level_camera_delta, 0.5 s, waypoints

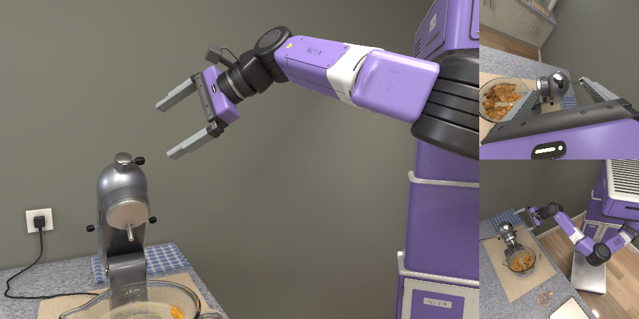R -141 68 748, -82 52 24, -28 -73 62, 110. Camera 629, 0 17 98, 100 0 0

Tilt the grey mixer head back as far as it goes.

R501499501500500500500
